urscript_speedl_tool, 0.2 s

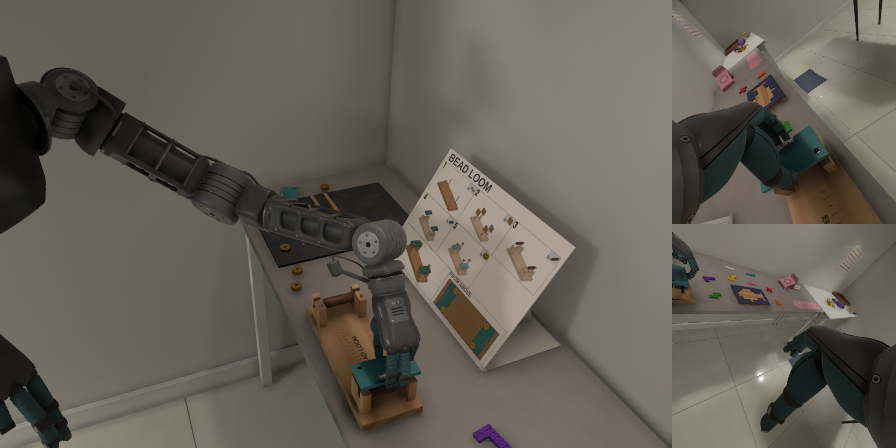R -366 568 433, 0 100 0, 85 0 -52, 96, tips 15 -12 123, 24 105 124, 6 106 125, -10 40 66. L 92 762 682, -2 100 2, -33 -3 94, 49, tips 14 -11 125, 23 -75 126, 6 -75 126, -10 -43 56. Base. Camera 866, 0 56 83, 100 0 0

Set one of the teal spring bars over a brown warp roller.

speedl(in_tool([0.000, 0.000, 0.000, 0.00, 0.00, 0.00]), a=5) # right
rq_move(0) # right
set_thumb([0.000, 0.000, 0.000]) # right
set_index([0.000, 0.000, 0.000]) # right
set_middle([0.000, 0.000, 0.000]) # right
set_ring([0.000, 0.000, 0.000]) # right
speedl(in_tool([0.002, -0.004, 0.007, 0.00, 0.00, 0.00]), a=5) # left
rq_move(164) # left
set_thumb([0.000, 0.000, 0.000]) # left
set_index([0.000, 0.000, 0.000]) # left
set_middle([0.000, 0.000, 0.000]) # left
set_ring([0.000, 0.000, 0.000]) # left
set_base([0.000, 0.000, 0.00])
